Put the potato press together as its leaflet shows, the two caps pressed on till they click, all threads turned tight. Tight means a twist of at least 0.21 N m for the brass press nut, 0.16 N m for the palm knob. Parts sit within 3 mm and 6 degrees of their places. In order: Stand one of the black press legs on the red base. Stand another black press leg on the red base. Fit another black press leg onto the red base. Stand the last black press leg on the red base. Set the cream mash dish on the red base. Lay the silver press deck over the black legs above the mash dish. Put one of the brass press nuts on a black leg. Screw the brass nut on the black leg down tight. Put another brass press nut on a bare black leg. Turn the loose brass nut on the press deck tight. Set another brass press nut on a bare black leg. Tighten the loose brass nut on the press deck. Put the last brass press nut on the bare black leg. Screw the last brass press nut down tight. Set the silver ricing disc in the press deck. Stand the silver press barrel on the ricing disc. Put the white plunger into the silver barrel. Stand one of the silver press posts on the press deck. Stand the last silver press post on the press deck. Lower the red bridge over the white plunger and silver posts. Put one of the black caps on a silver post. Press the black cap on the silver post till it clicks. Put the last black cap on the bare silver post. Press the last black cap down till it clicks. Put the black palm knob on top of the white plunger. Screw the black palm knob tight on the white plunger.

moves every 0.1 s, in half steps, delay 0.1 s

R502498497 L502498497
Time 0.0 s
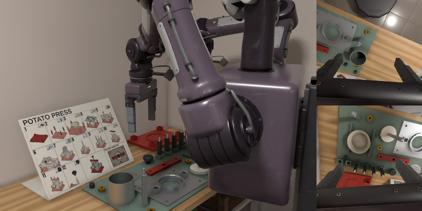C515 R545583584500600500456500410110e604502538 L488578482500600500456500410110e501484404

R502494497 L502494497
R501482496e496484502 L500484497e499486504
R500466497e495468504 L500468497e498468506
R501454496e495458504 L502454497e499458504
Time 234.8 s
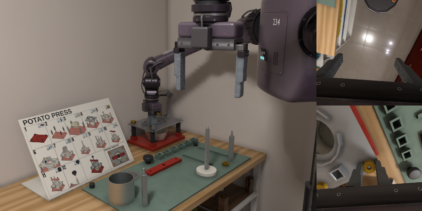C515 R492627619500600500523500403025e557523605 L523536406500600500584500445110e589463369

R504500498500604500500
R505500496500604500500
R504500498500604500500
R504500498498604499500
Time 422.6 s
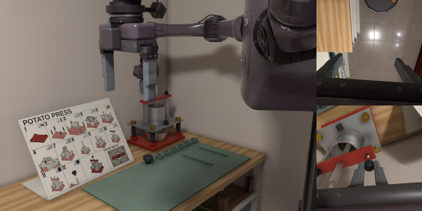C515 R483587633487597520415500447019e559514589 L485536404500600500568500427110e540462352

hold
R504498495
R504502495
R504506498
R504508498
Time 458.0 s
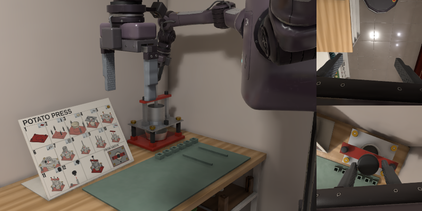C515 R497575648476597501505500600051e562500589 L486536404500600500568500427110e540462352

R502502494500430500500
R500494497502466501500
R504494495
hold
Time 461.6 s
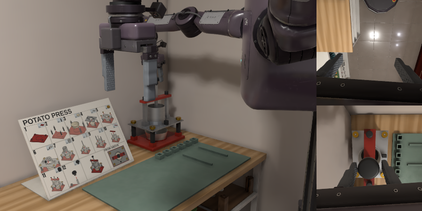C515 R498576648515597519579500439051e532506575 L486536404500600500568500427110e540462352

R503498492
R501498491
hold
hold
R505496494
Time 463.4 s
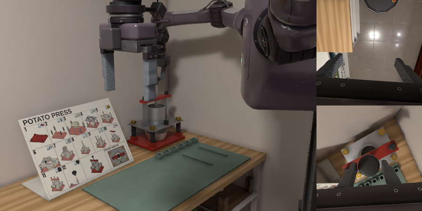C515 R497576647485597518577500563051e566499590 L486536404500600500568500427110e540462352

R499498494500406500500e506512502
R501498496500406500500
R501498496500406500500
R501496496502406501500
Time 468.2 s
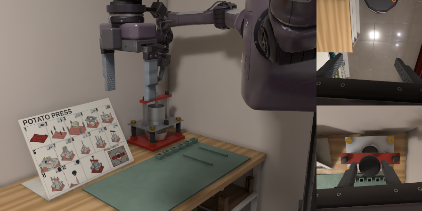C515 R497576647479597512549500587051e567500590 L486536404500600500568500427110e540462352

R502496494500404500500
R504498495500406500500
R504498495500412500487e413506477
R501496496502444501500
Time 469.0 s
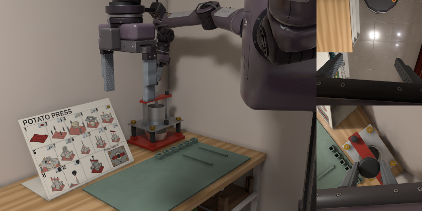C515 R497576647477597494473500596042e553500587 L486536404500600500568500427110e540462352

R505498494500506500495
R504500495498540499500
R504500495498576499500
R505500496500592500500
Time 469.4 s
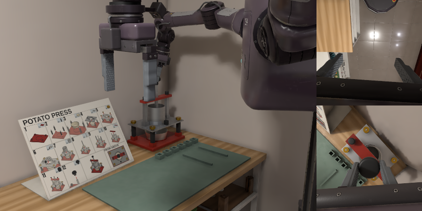C515 R496576647476597501502499600042e561500589 L485536404500600500568500427110e540462352

R505500496499596502500
R505500496497594500500
R504500495498594499500
R504500495498596499500
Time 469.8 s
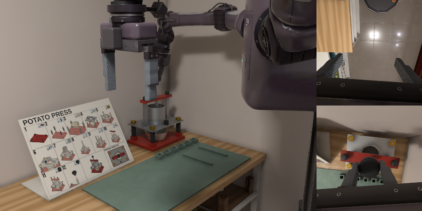C515 R497576647482597517567500574042e568503591 L486536404500600500568500427110e540462352

R504500495498596499500
R505500496498594499500
R505500496500594500500
R505500496500596500500e424496475
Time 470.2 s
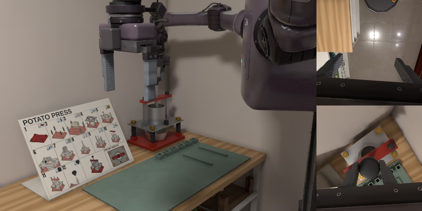C515 R497576647499597524600500503042e559502589 L486536404500600500568500427110e540462352

R504500495500590500500
R504500495500566500500
R504502495498542499500
R505502496498532499500
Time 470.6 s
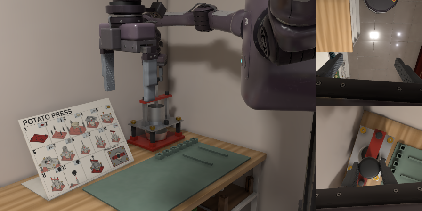C515 R497576647509597522592500462042e545503583 L485536404500600500568500427110e540462352

R505502494500528500500e445508467
R506502495501528498500e439516461 Le498498506
R504502495500528500500e440524457 Le501502508
R500500493500522500510
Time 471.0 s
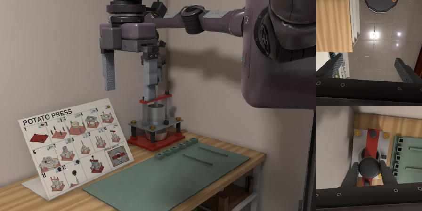C515 R498576647514597520582500442042e533506576 L486537404500600500568500427110e540462352

R502500494498512499509
R504500495
hold
R505500494500498500500
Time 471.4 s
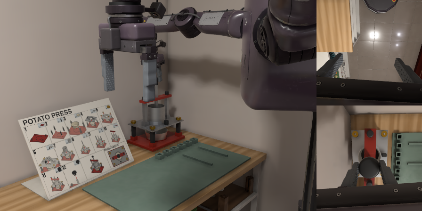C515 R497577647515597518578499438051e531506574 L486536404500600500568500427110e541462352

hold
hold
hold
R508498496500484500500e524482518
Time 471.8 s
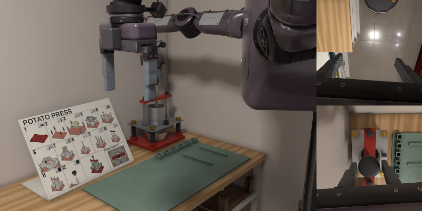C515 R497577647515597519580499439051e531506574 L485536404500600500568500427110e541462352

R508498496500468500500e555468540
R506494495500462500500e562472540
R504492495502462501500e552484530
R502494494502458501500e546494526
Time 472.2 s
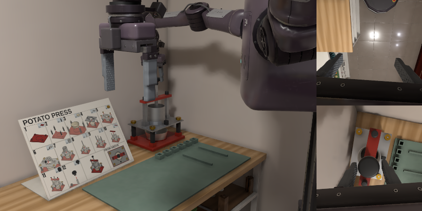C515 R497576647510597522592499461051e545500583 L486536404500600500568500427110e541462352

R501496496500438500500
R501498496500418500500
R502498497500408500500
R502498497499406502500
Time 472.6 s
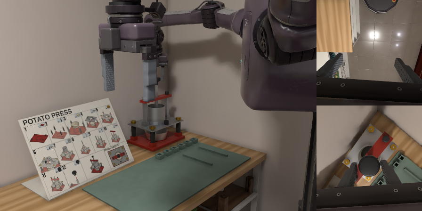C515 R497576647497597524599499517051e560500589 L485536404500600500568500427110e541462352

R502498497499406502500
R502498497500406500500
R501498496500406500500
R499498494500406500500
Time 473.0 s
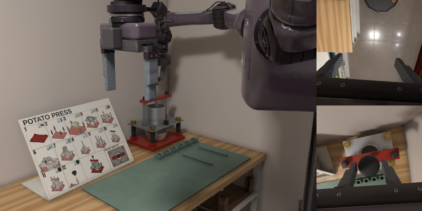C515 R497576647481597513557500582051e567501590 L486536404500600500568500427110e541462352

R499498494500404500500
R501498496502404501500
R504498495502406501500
R504498495500412500487
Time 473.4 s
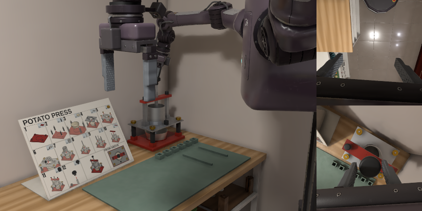C515 R497576647476597497489500599051e561500589 L486536404500600500568500427110e541462352

R501496496500444500500
R499494494
hold
hold
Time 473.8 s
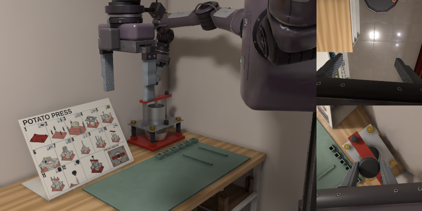C515 R496576647477597494473500596042e553500586 L485536404500600500568500427110e541462352

hold
R505498494500506500495
R504500495500540500500
R504500495500576500500
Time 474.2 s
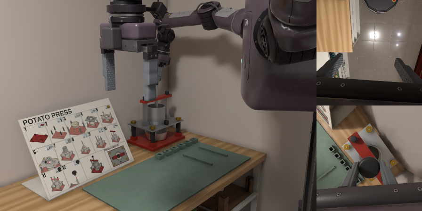C515 R496576647477597497485500599042e557500588 L485536404500600500568500427110e541462352

R505500496500592500500
R505500496499594502500
R504500498499594502500
R502500497498596499500
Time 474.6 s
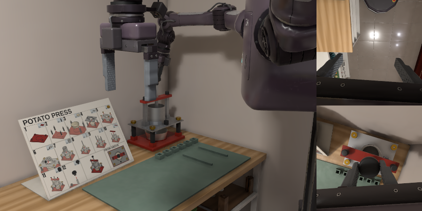C515 R497576647479597513552500585042e568503591 L486536404500600500568500427110e541462352

R502500497498596499500
R504500495498594499500
R505500496500594500500
R505500496500596500500e434490482
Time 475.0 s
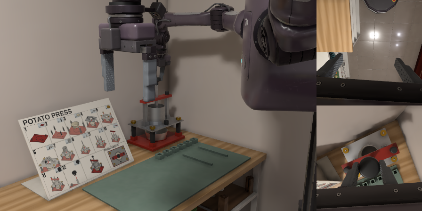C515 R497576647495597524598500521042e562503590 L485536404500600500568500427110e540462352

R505500496498596499500
R504500495498590499500
R505500494500568500500
R505500494500542500500
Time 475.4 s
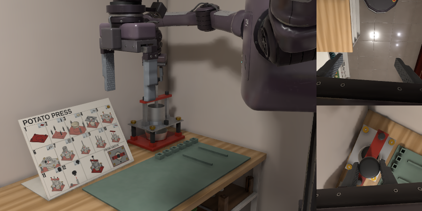C515 R497576647508597523594500467042e547502584 L485536404500600500568500427110e541462352

R506500495498530499500e442504468
R506502495498528499500e437508464
R506502495500528497500e430526457
R502500494501528498500e437530457
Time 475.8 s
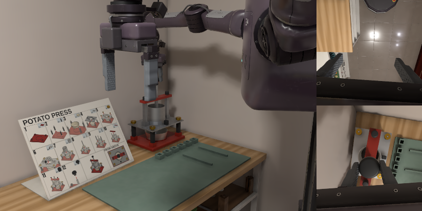C515 R497576648513597520583500445042e536504578 L486536404500600500568500427110e541462352

R501500491501522498510
R502500494500510500509
hold
hold
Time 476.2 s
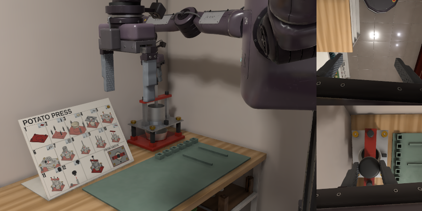C515 R497576647515597519579500438049e531506574 L486536404500600500568500427110e540461352

R504500495500500500500
hold
R505496494500494500500
R507498493500480500500e524488518
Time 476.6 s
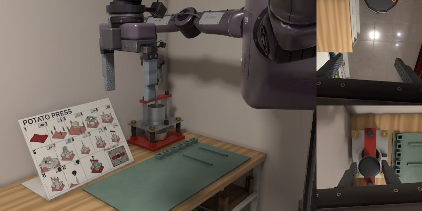C515 R497577647515597519580499439051e531506574 L485536404500600500568500427110e540461352

R507498493500470500500e550478534
R506492495499466502500e556482538
R505492496499466502500
R504496495502466501500
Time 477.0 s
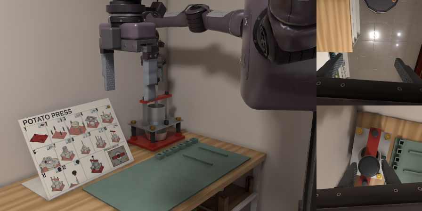C515 R497576647510597521592499460051e544502582 L486536404500600500568500427110e541462352

R501498496502448501500
R501498496500424500500
R502498497500410500500
R502498497500406500500
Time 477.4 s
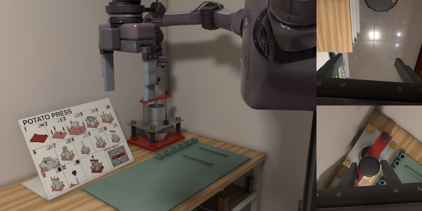C515 R497576647498597524599499511051e559501589 L485536404500600500568500427110e540462352

R504498495500406500500
R501498496500406500500
R500498497500406500500
R501498496500406500500
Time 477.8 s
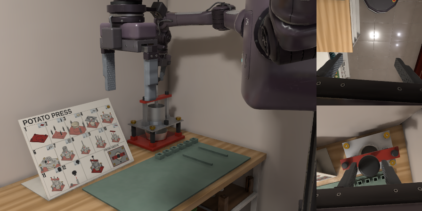C515 R497576647483597516568499574051e567502591 L486536404500600500568500427110e540462352

R501496496500406503500
R501496496499406502500
R504498495500404500500
R502498494502406501487e420494474
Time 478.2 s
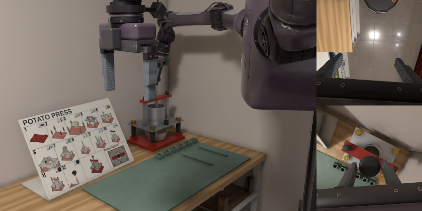C515 R497576647476597500503501600051e561501589 L486536404500600500568500427110e540462352

R502496494502434501500
R501494496502472501500
R504496495500494500500
hold
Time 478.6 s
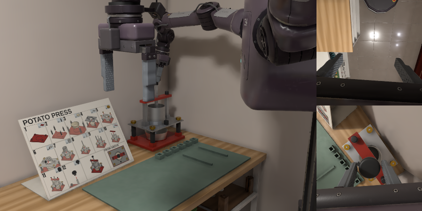C515 R496576647477597493473500596043e552501586 L485536404500600500568500427110e541462352

hold
hold
R505500494500528500495
R505502494501568498500
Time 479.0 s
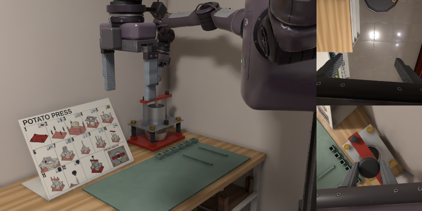C515 R496576647476597498488499599042e555501587 L485536404500600500568500427110e541462352

R505502496500590500500
R507502497497594500500
R504502498497596500500
R502502497498596499500
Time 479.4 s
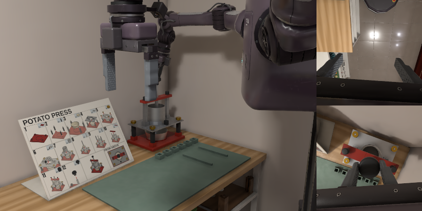C515 R497576647479597512548500588042e567503591 L486536404500600500568500427110e540462352

R504502495498596499500
R504502495498596499500e469492492
R505502496498596499500
R505502496498596499500
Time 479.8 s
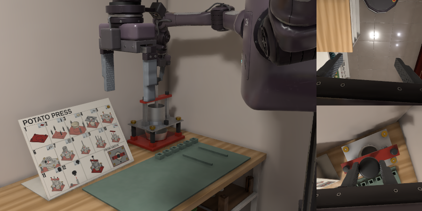C515 R497576647492597523594500535042e563502590 L485536404500600500568500427110e540462352

R506502495500596500500
R505502494500594500500
R504502495500574500500
R504502495498548499500
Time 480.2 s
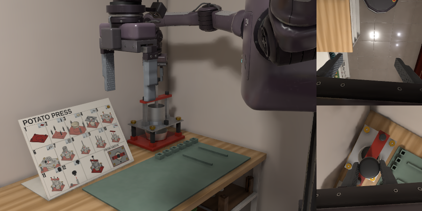C515 R497576647508597523594500467042e548503585 L485536404500600500568500427110e541462352

R505502494498534499500e443502469
R505502494500530500500e448506470
R506504495498528499500e441518462
R504502495500528500500e436526456
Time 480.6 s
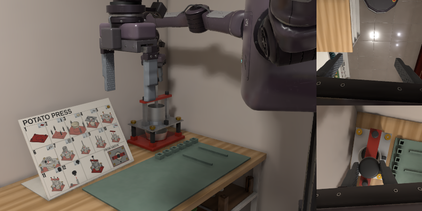C515 R498576648512597520586500449042e537504579 L486536404500600500568500427110e541462352

R500500493501526498510 Le493504503
R500500493501516498509
hold
hold
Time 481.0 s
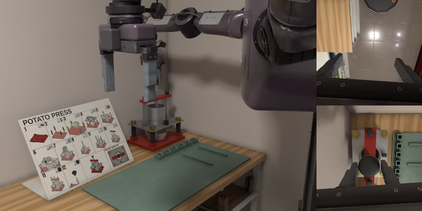C515 R497577647515597519579500438052e531507574 L485536404500600500568500427110e540462352

hold
hold
hold
hold
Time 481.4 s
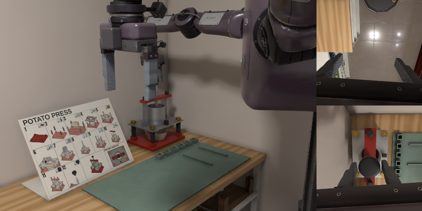C515 R497577647515597519579500438051e531507574 L486536404500600500568500427110e540462352

hold
R505498494
hold
hold
R508498496500482500500e532476521
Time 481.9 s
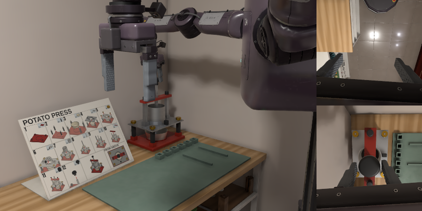C515 R497577647515597519579500438051e531507574 L485536404500600500568500427110e540462352

R506498495500464500500
R505494494499458502500
R505494494500456500500
R501496496500444500500
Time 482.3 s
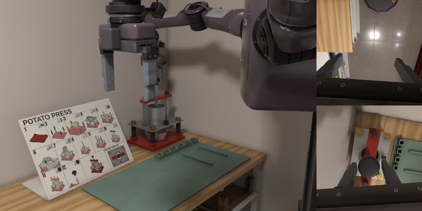C515 R498576647510597522592499460051e546499583 L486536404500600500568500427110e540462352

R499498494500424500500
R501498496500410500500
R502498497499406502500
R502498497499406502500e550520516
